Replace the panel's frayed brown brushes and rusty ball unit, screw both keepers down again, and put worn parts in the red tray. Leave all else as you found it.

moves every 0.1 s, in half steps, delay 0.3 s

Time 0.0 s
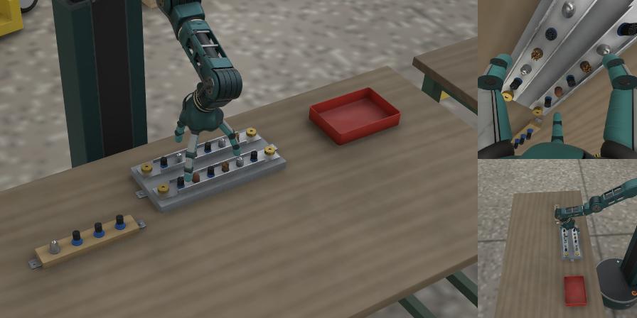C539 R489786614500600500566500425148t500416653i573542653m427542653e474705657

hold
R504498497498502499500t500506500i495497500m505497500
R507496495496508500500t500512500i490494500m510494500
R513494491493514501500t500511500i490494500m510494500
R520490486490520502500t500509500i491495500m509495500
R527486482487526503500t500506500i491495500m509495500
R529482481486532502500t500505500i491495500m509495500
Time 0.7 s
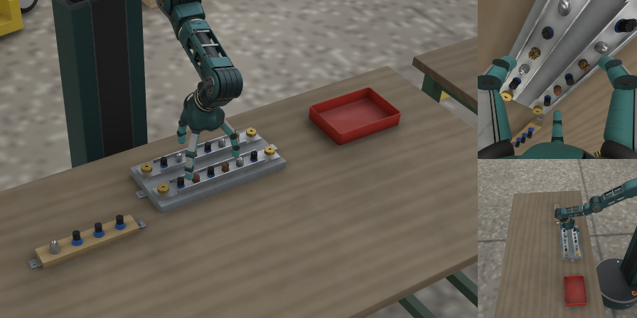C539 R490786613500600498564498423134t500425653i565538653m435538653e474705657

R529482481483534503500t500505500i491495500m509495500
R529482483485536504500t500507500i491495500m509495500
R528482485486536502500t500508500i491495500m509495500
R524482487487534503500t500508500i490494500m510494500
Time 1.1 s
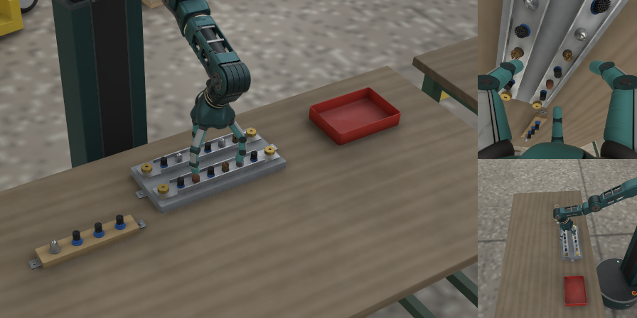C539 R494783610497599490550493414115t500432653i556532653m444532653e477702656

R522484491487534503500t500508500i490494500m510494500
R523482494487536503500t500508500i490494500m510494500
R521484497487536503500t500508500i490494500m510494500
R520486501487536503500t500508500i489494500m511494500
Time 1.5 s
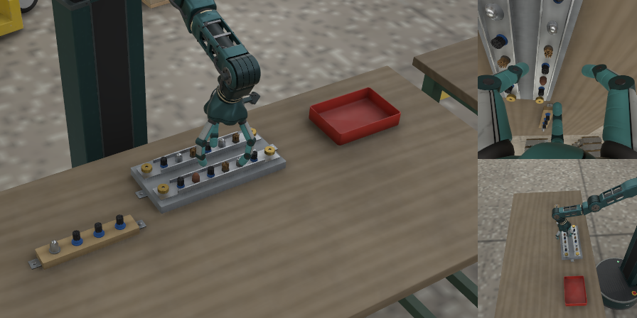C539 R500779607491598481526484405093t500441653i545526653m455526653e479700656

R518488504487536503500t500511500i489494500m511494500
R517490506487536503500t500512500i489493500m511493500
R516490508487536503500t500513500i493496500m507496500
R513492513488534501500t500513499i494497499m506497499
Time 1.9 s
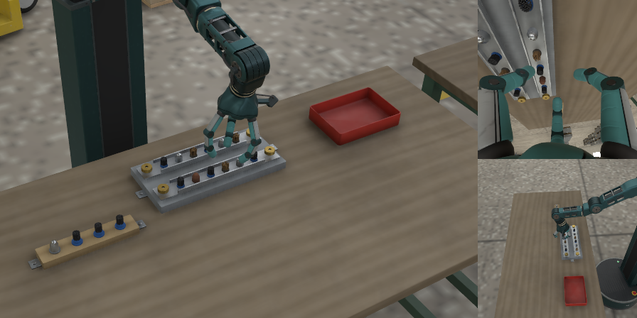C539 R505775606482595475498474403064t500452653i532518653m468518653e481701658

R513494520487534498500t500513499i496498499m504498499
R510496525486536497500t500505498i492495497m508495497
R507498530487536496500t500514494i478487489m522487489
R504498538486534493500t500503501i500500501m500500501
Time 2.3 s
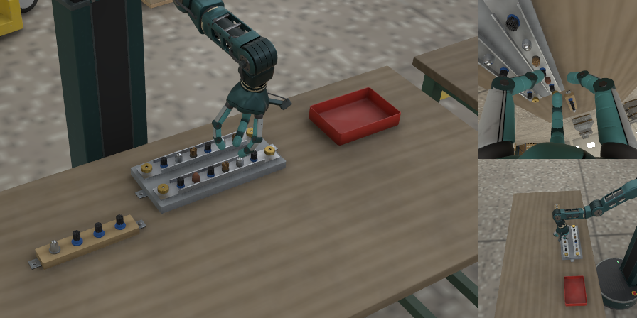C539 R508773608474593472474466410039t500468653i523513653m477513653e482705662

R499500542484534492500t500509498i492495496m508495496
R497500547485532490500t500517493i485491490m515491490
R495500551487532487500t500497502i508505503m492505503
R491500554487532485500
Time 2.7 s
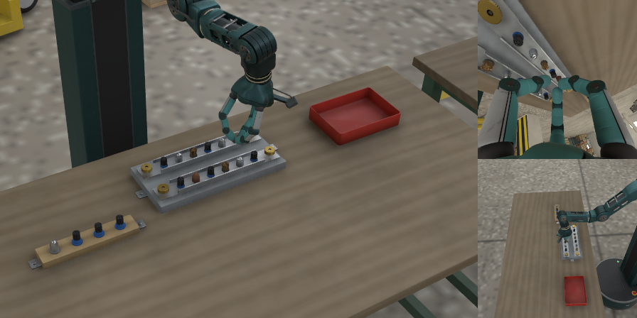C539 R509773615470591470451459423015t500479650i512507649m488507649e480715670

R492500552487532485500
R492500552487532485500
R491500549490534484500t500499500
R492502547495534484500
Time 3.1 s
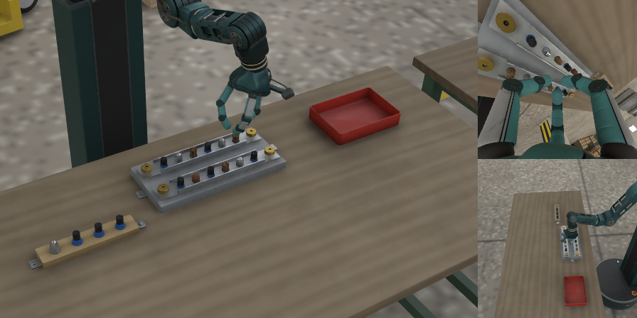C539 R508773624471590468433457439018t500481651i514508650m486508650e473727683

R493502546497534483500
R494504544497534483500
R493504541497534483500
R493504541499534484500
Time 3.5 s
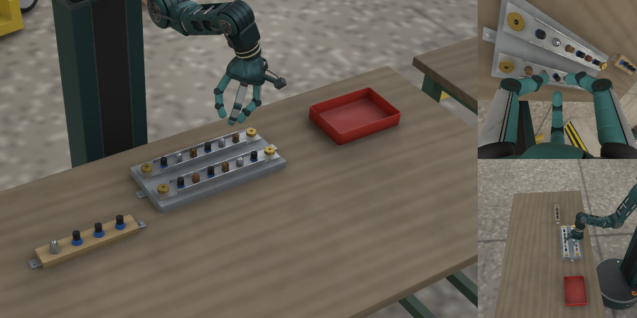C539 R506773635474591469416463460031t500476652i520512652m480512652e466734694

R495504542503534486500
R496506540505534485500
R494508539505534485500
R494506539505532485500
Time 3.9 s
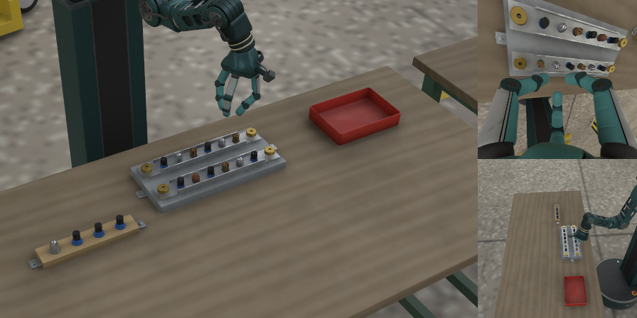C539 R505774645479594474404475486031t500476652i520512652m480512652e460737703

R493506541508532484500
R493506541511532483500
R493504541510534485500
R493504541510534485500
